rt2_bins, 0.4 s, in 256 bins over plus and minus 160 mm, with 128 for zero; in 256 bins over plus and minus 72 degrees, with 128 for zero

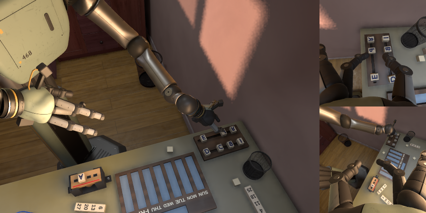R 393 -124 512, 18 73 -66, 97 -24 0, 36, tips 0 -38 145, 23 103 128, 0 16 147, -23 103 128. L 728 266 127, 54 43 -72, 61 -79 -1, 32, tips 0 33 147, 23 -103 128, 0 -16 147, -23 -103 128. Base. Camera 761 -340 974, -29 53 -80, 88 48 0

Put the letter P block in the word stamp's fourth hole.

0 128 128 128 128 128 128 182 128 128 128 128 128 128 128 128 128 128 128 128 131 133 123 132 124 133 192 128 128 128 128 128 128 128 128 128 128 128 128 128 128 128
